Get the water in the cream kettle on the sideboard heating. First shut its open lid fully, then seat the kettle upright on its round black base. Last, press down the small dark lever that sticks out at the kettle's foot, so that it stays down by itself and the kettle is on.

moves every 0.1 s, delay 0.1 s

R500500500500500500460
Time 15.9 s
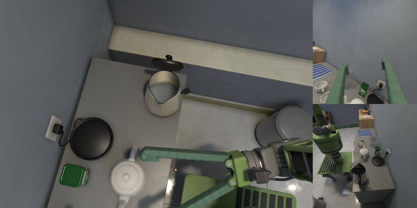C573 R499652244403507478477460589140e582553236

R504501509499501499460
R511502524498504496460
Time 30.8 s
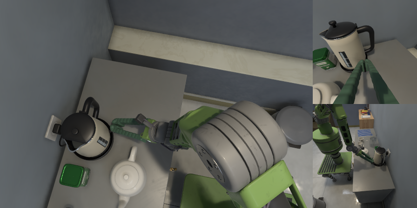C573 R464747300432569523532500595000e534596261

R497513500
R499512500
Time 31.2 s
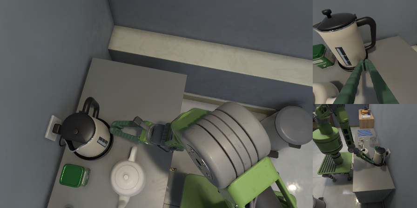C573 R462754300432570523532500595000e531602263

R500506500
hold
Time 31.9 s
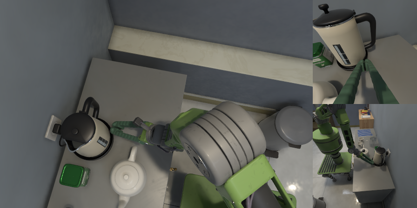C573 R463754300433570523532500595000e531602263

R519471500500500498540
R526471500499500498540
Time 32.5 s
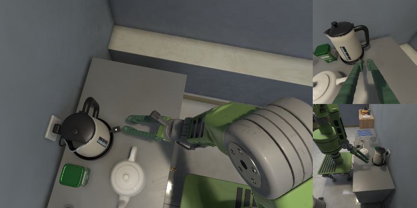C573 R481737300437574522533500594022e544584259

R528483500499499496540
R519487500499500497540
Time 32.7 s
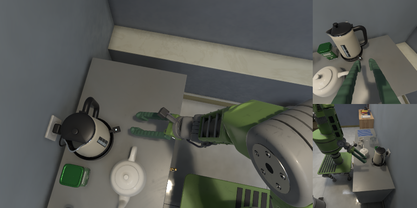C573 R490732300439576521533500595044e552576256

R509494500499500498540
R503499500500500499540
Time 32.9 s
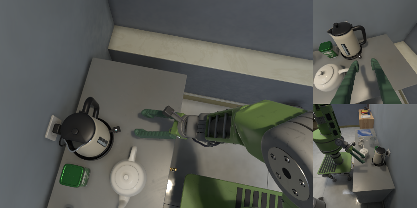C573 R492730300440577521533500594062e554574255

R500500500500500500540
R499500500500500500540
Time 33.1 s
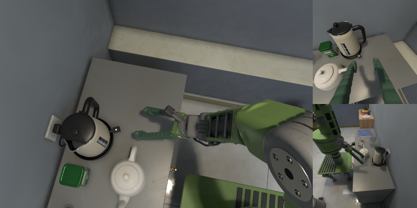C573 R492730300440577521533500594076e554574255

R500500500500500500540
R500500500500500500540
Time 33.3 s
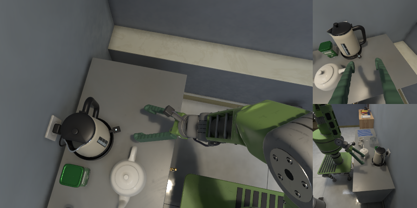C573 R492730300440577521533500594098e554574255

R500500500500500500540
R500500500500500500533
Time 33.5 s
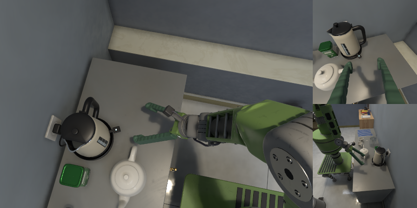C573 R492730300440577521533500594116e554574255

hold
hold
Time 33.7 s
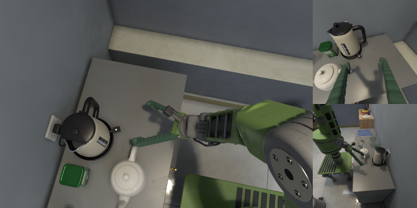C573 R492730300440577521533500594134e554574255

hold
hold
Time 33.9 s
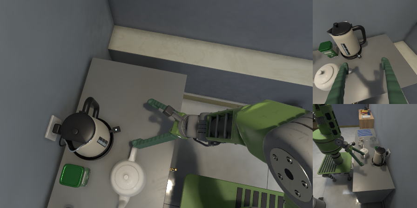C573 R492730300440577521533500594140e554574255

hold
hold
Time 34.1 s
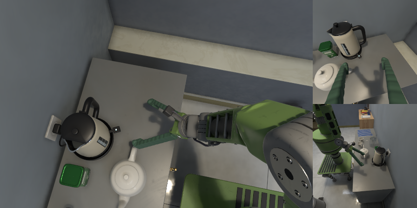C573 R492730300440577521533500594140e554574255

hold
hold
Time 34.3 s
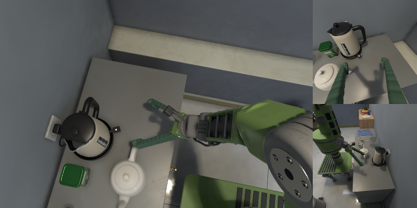C573 R492730300440577521533500594140e554574255

hold
hold
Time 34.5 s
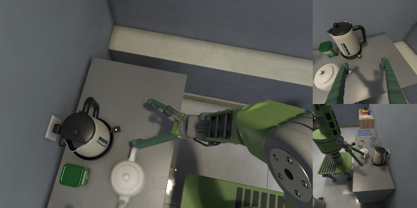C573 R492730300440577521533500594140e554574255

done
